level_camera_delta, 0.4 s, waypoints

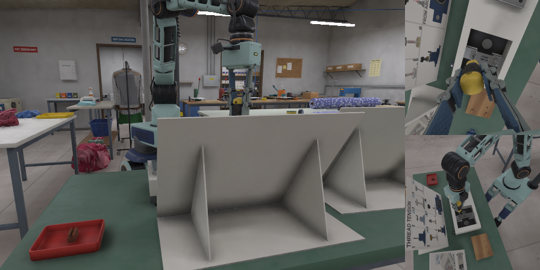R 107 70 716, 0 100 -1, -71 0 70, 30. Base. Camera 318, 0 20 98, 100 0 0

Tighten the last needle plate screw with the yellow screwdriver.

R505501499500389501471 B500500500
